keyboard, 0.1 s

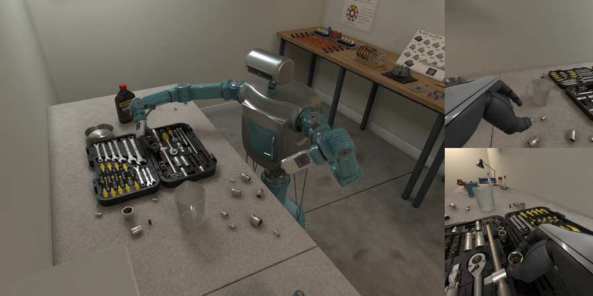R -330 892 1289, 62 77 -17, -34 6 -94, 14, tips 15 26 124, 16 66 125, 7 45 63. L 186 665 815, -35 79 50, 82 0 58, 17, tips 15 -24 124, 15 -70 126, 7 -43 74. Base. Camera 1807, 0 57 82, 100 -1 0

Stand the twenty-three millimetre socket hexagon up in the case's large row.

R> f2 x14 L> x1
